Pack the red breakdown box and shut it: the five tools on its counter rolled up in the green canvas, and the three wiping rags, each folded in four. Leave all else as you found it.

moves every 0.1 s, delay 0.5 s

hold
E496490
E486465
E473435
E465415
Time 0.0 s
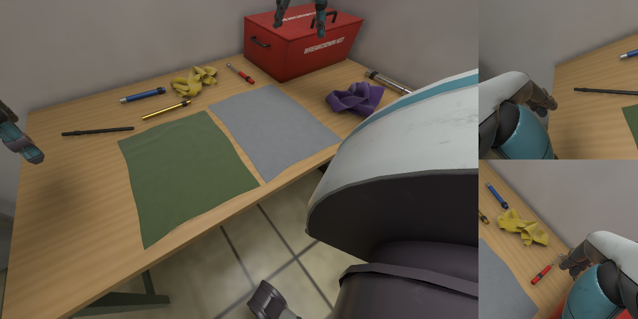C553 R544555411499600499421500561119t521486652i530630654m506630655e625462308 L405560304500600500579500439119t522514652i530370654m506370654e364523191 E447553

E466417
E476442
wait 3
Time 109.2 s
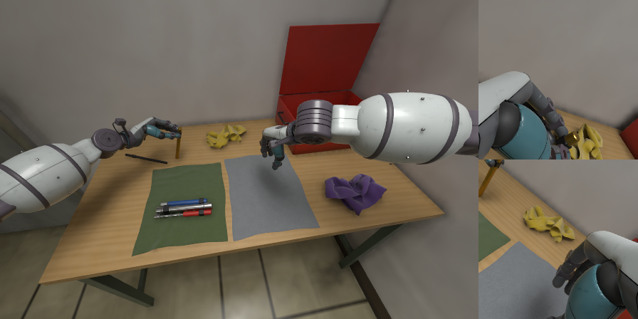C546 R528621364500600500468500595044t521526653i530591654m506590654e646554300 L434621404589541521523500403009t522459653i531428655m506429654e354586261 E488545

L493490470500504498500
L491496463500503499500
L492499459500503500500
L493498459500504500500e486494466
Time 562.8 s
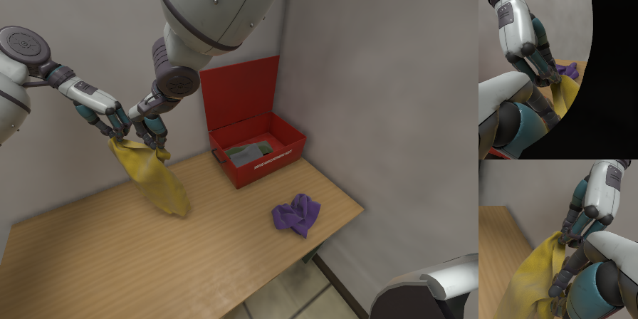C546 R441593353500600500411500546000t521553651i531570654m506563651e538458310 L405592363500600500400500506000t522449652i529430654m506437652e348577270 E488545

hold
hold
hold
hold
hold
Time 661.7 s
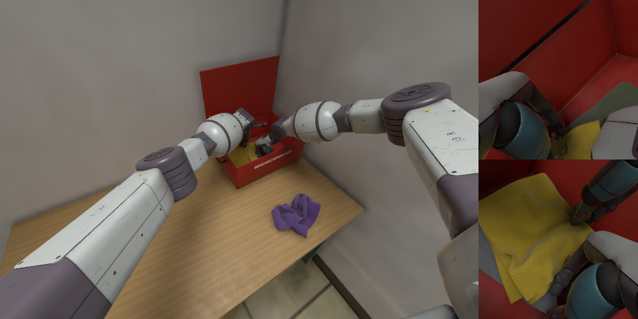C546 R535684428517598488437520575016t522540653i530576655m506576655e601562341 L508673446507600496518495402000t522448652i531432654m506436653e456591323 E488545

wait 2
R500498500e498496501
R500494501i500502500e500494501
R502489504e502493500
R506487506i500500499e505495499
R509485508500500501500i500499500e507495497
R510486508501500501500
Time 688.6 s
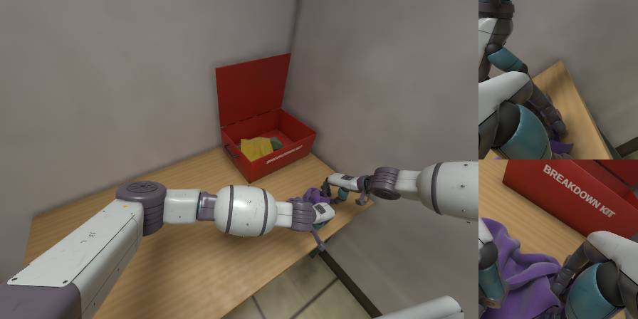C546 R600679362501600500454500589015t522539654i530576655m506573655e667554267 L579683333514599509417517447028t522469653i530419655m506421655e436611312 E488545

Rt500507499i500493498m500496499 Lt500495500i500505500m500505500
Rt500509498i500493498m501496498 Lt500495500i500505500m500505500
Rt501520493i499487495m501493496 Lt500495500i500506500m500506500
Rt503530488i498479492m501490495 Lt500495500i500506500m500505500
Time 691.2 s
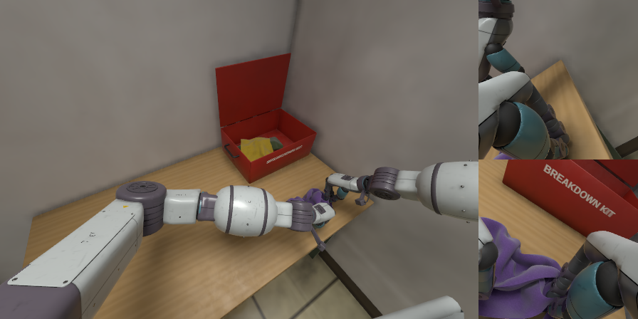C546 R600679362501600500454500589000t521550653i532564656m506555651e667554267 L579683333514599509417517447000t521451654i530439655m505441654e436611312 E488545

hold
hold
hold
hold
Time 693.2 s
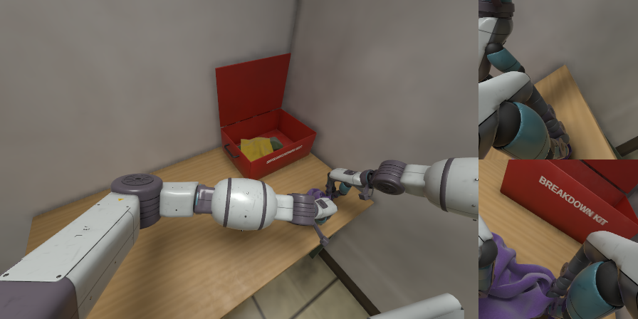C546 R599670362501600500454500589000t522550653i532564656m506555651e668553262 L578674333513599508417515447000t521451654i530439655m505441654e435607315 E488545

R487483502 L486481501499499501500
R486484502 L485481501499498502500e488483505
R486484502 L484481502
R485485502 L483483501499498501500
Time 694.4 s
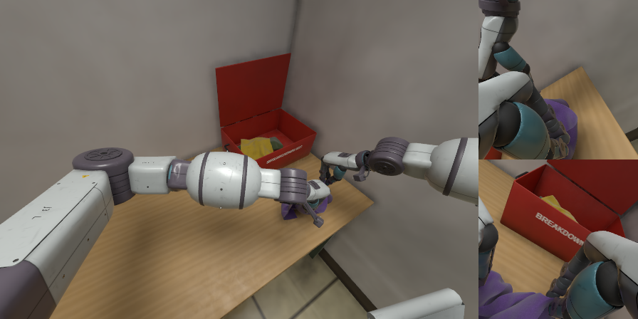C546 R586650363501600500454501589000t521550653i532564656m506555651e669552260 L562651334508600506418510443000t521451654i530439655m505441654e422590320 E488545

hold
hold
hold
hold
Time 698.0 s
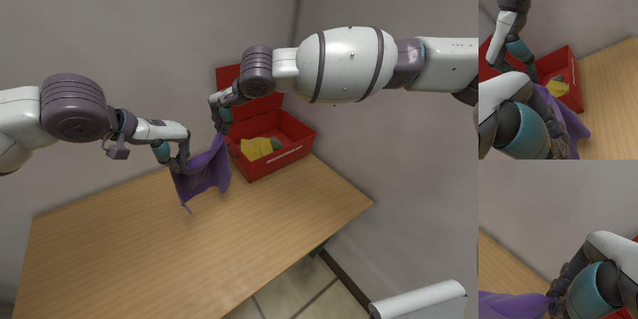C546 R483598378497600504437495578000t521550653i532564655m506555651e618533332 L457596335503600503434504425000t521451653i530438655m505441654e339546260 E488545

R452489501502498501500e457494514 L453489494500497500500
R452490500501498501500e457495512 L454491494500497500500
R453491500501497501500e458496510 L456492493
R461493500e464497507 L462493494499498500500
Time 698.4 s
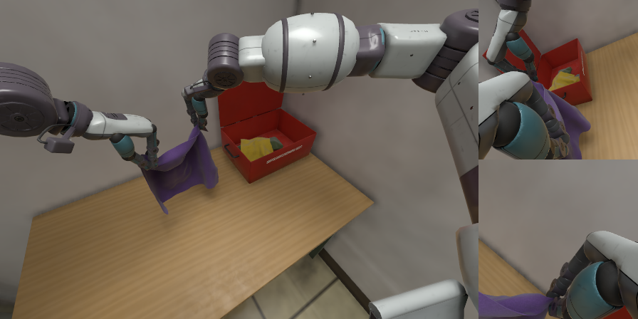C546 R464592379496600505434494575000t521550653i532564655m506555651e601530340 L439591333502600503437504422000t521451653i530438655m505441654e332545242 E488545

R470496500501498501500e473498505 L471495495
R484498500e486500503 L485497497
L495499500500499501500
hold
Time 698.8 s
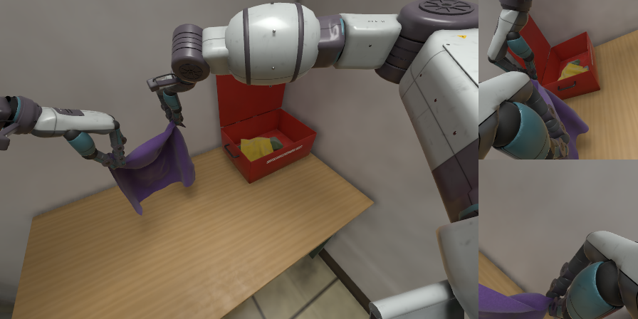C546 R445588379495600505432493573000t521550653i532564655m506555651e584528346 L420587330503600503440504420000t521451653i530438655m505441654e329545224 E488545

R502499501
hold
L499500499
hold
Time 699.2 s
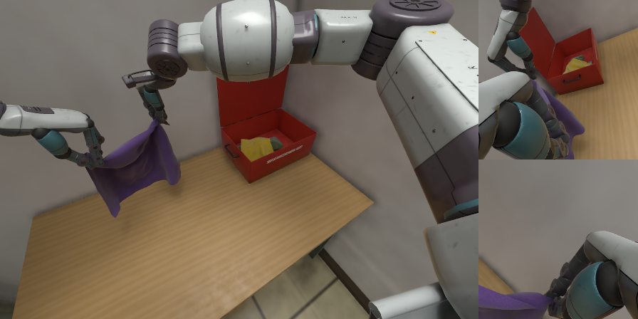C546 R434587379495600506430492571000t521550653i532564655m506555651e573526349 L410586329503600503441504419000t521451653i530438655m505441654e329545214 E488545

hold
hold
hold
hold
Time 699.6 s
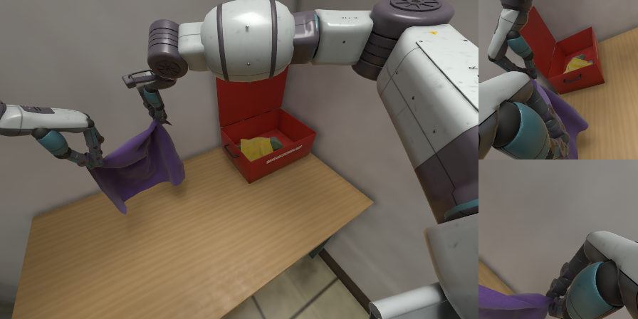C546 R434587379494600506430491571000t521550653i532564655m506555651e572527349 L410586329502600503442503419000t521451653i530438655m505441654e328545214 E488545

hold
hold
hold
hold
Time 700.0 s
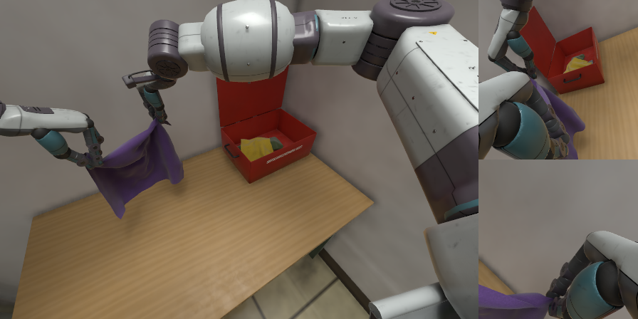C546 R434587379494600506430491571000t521550653i532564655m506555651e572527349 L410586329502600503442504419000t521451653i530438655m505441654e328545214 E488545

hold
hold
hold
hold
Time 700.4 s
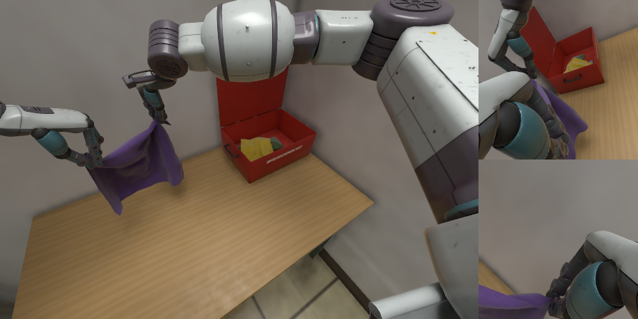C546 R434587379494600506430491571000t521550653i532564655m506555651e573527349 L410586329502600503442503419000t521451653i530438655m505441654e328545214 E488545

hold
hold
hold
hold
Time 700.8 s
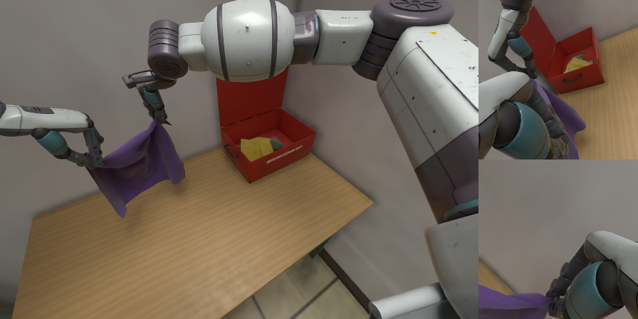C546 R434587379494600506430491571000t521550653i532564655m506555651e572527349 L410586329502600503442503419000t521451653i530438655m505441654e328545214 E488545

hold
hold
hold
hold
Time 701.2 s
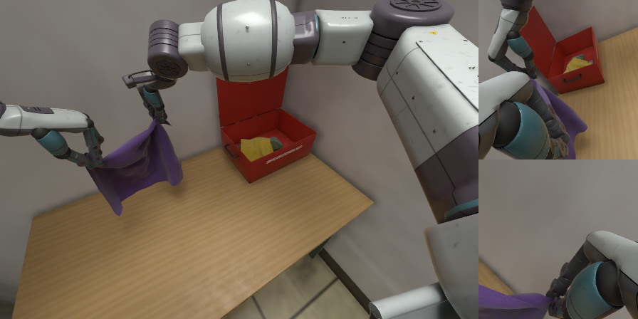C546 R434587379494600506430491571000t521550653i532564655m506555651e572527349 L410586329502600503442503419000t521451653i530438655m505441654e328545214 E488545

hold
hold
hold
hold
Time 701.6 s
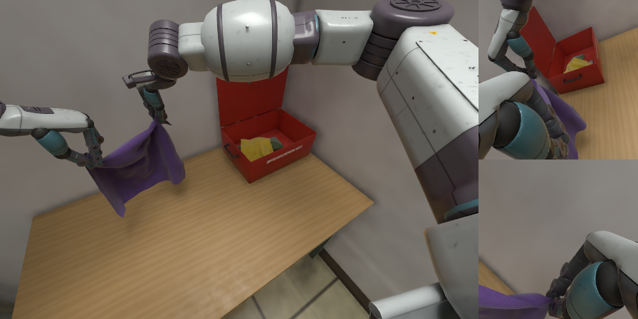C546 R434587379494600506430491571000t521550653i532564655m506555651e572527349 L410586329502600503442503419000t521451653i530438655m505441654e328545214 E488545

hold
hold
hold
hold
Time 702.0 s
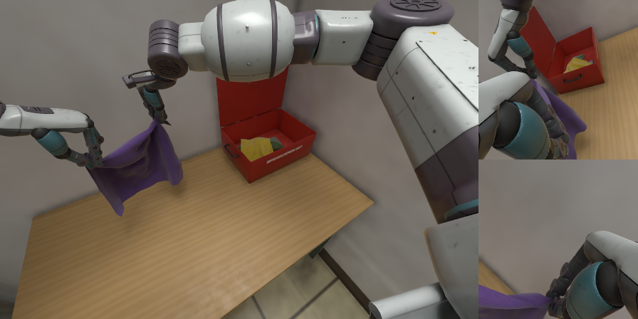C546 R434587379494600506430491571000t521550653i532564655m506555651e572527349 L410586329502600503442503419000t521451653i530438655m505441654e328545214 E488545

hold
hold
hold
hold
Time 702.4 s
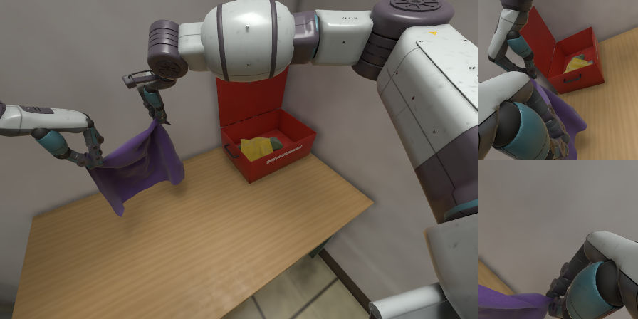C546 R434587379494600506430491571000t521550653i532564655m506555651e572527349 L410586329502600503442503419000t521451653i530438655m505441654e328545214 E488545

hold
hold
hold
hold
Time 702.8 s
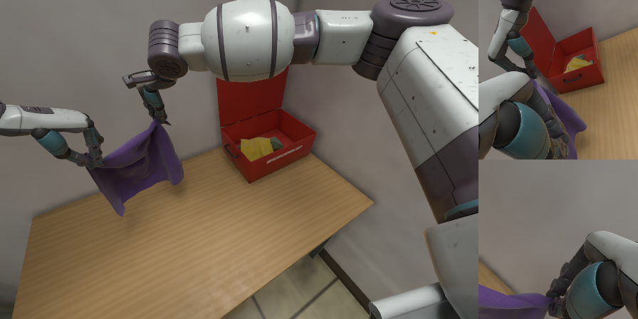C546 R434587379494600506430491571000t521550653i532564655m506555651e572527349 L410586329502600503442503419000t521451653i530438655m505441654e328545214 E488545

hold
hold
hold
R493502499 L494502499
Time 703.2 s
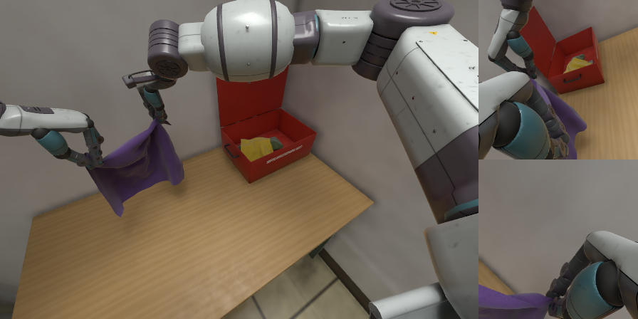C546 R434587379494600506430491571000t521550653i532564655m506555651e572527349 L410586329502600503442503419000t521451653i530438655m505441654e328545214 E488545

R485504499 L486505497
R476508498499499499500 L477509494
R471510497499498499500 L472511492499499500500
R468513496e469504504 L470513492
R469514496500498499500 L471513492499498501500
R470514497 L472515492
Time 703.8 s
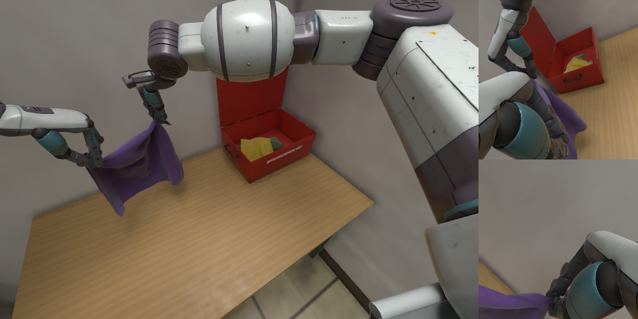C546 R434587379494600506430491571000t521550653i532564655m506555651e572527349 L409586329502600503442503419000t521451653i530438655m505441654e328545214 E488545

R471515496499498499500 L473515492
R472517496 L473517491500499500500
R472517496e471508499 L473517491500498500500
R472518496500499499500e472508499 L474518491499498501500
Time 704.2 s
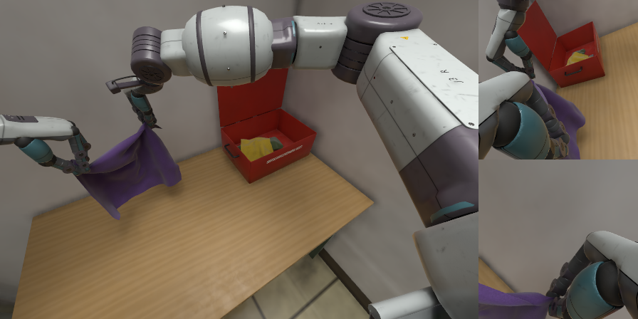C546 R423591378495600505429493570000t521550653i532564655m506555651e561529350 L400590326502600502443503418000t521451653i530438655m505441654e329546206 E488545

R473519495500498499500e472509498 L475518491
R474522495499498499500e473513499 L476522491499499501500
R475521496499498500500e474512497 L477522492
R476522496499498499500 L478522491499499501500
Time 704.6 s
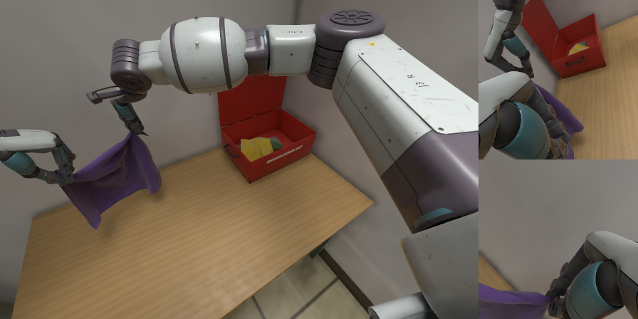C546 R411597376496600503427495568000t521550653i532564655m506555651e549532351 L389596323501600502444502417000t521451653i530438655m505441654e329547197 E488545

R477523496 L478522491
R477524496500499499500 L479525490499498500500
R479525496499498499500 L481525491
R483521497 L484521493
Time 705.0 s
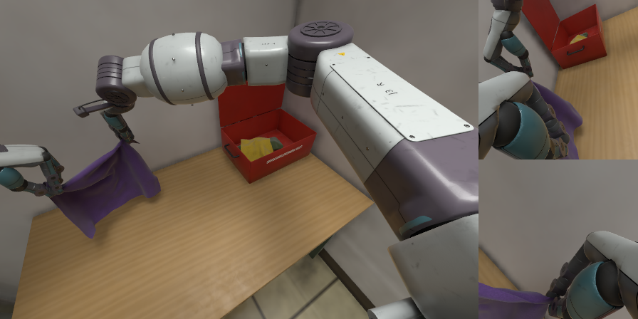C546 R401605374498600502426497567000t521550653i532564655m506555651e537536351 L378603320501600501445501416000t521451653i530438655m505441654e330548191 E488545

R488516498 L488516495500499501500
R494508499 L494509497
R499502501 L498503498
R501500502500500500500
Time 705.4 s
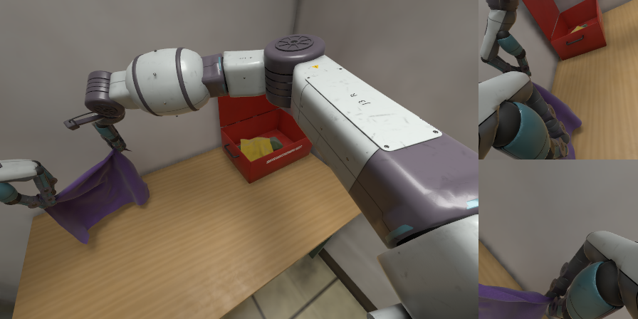C546 R391614372499600501424499565000t521550653i532564655m506555651e526542350 L370613317501600500446500416000t521451653i530438655m505441654e331548187 E488545

hold
R501500501
hold
hold
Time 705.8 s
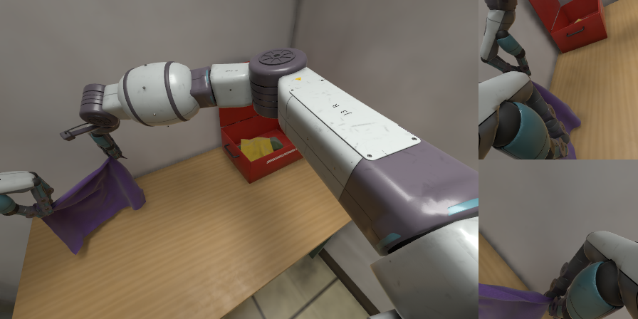C546 R385621371500600500423500564000t521550653i532564655m506555651e520547348 L365620315500600500447500415000t521451653i530438655m505441654e332547184 E488545

hold
hold
hold
hold
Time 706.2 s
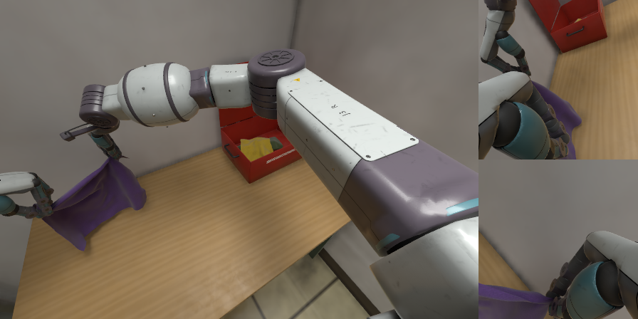C546 R385621371500600500423500564000t521550653i532564655m506555651e520547348 L365620315500600500447500415000t521451653i530438655m505441654e331547184 E488545

hold
hold
hold
hold
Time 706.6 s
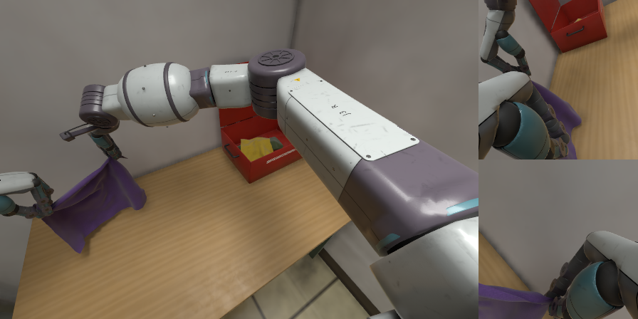C546 R385621371500600500423500564000t521550653i532564655m506555651e520547348 L365620315500600500447500415000t521451653i530438655m505441654e331547184 E488545

hold
hold
hold
hold
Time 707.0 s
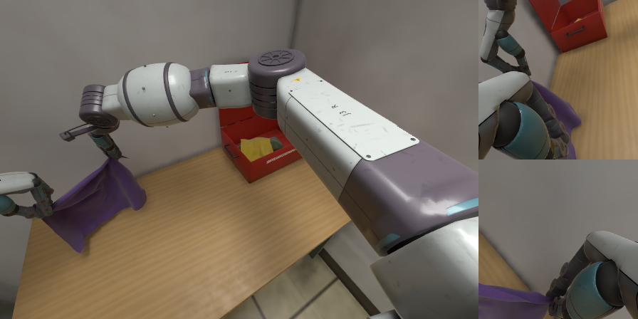C546 R385621371500600500423500564000t521550653i532564655m506555651e520547348 L365620314500600500447500415000t521451653i530438655m505441654e331547184 E488545

hold
hold
hold
hold
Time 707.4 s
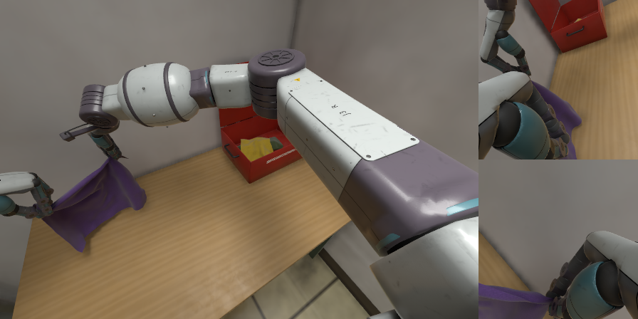C546 R385621371500600500423500564000t521550653i532564655m506555651e520547348 L365620314500600500447500415000t521451653i530438655m505441654e331547184 E488545

hold
hold
hold
R505504500e504498502 L504504499
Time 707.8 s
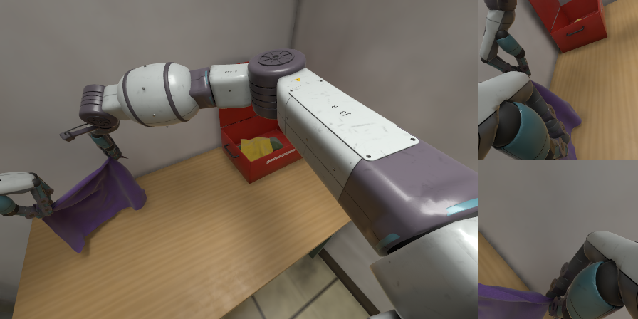C546 R385621371500600500423500564000t521550653i532564655m506555651e520547348 L365620314500600500447500415000t521451653i530438655m505441654e331547184 E488545

R510509498 L509509498
R516515496 L515515496
R519516495 L519517495
R521518494 L522518493
R522519493 L522518492
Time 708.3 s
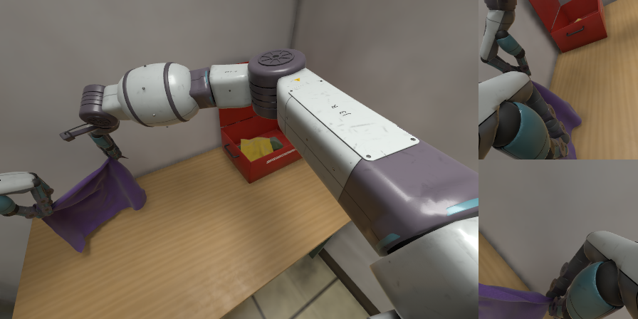C546 R385621371500600500423500564000t521550653i532564655m506555651e520547348 L365620314500600500447500415000t521451653i530438655m505441654e331547184 E488545

R523517493e520505504 L522517493
R523516492e521503503 L523517493
R524515493e521504503 L524516492
R525515492e522506503 L525514491
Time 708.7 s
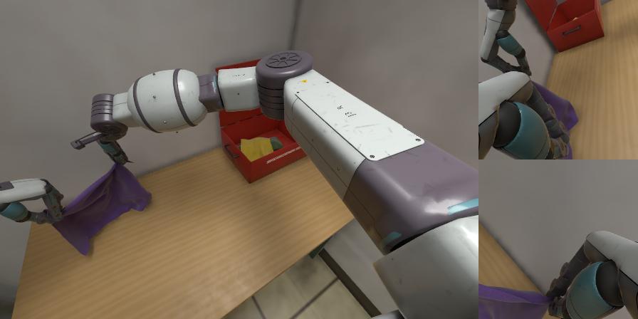C546 R390627368500600500423500564000t521550653i532564655m506555651e524548349 L370625313500600500448500415000t521451653i530438655m505441654e331548184 E488545

R526514492e523506503 L525514491
R526513492e523505503 L526513492
R525513492 L525513491
R525514493 L525514491
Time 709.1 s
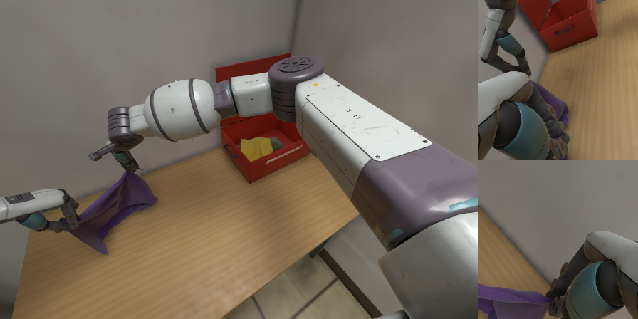C546 R399634365500600500423500564000t521550653i532564655m506555651e532551351 L379632310500600500448500415000t521451653i530438655m505441654e331548185 E488545

R524513493 L524514492
R524515493 L524515492
R524516492 L524516492
R523517492e520506499 L524516492
